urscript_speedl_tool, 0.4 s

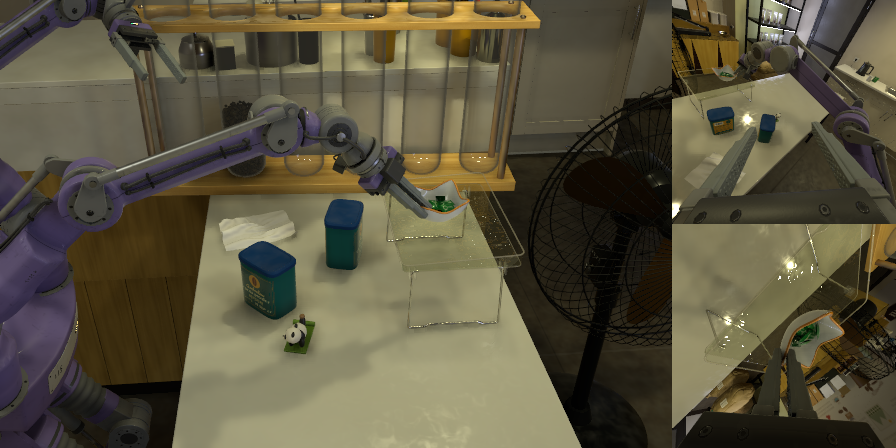R 154 666 1072, 68 73 10, 48 -54 69, 7. L -336 473 1251, 57 43 -70, -61 -35 -71, 80. Camera 1779, 0 55 84, 100 1 0

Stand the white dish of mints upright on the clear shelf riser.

speedl(in_tool([0.001, -0.003, 0.005, 0.00, 0.00, 0.00]), a=5) # right
rq_move(255) # right
speedl(in_tool([0.000, 0.000, 0.000, 0.00, 0.00, 0.00]), a=5) # left
rq_move(0) # left
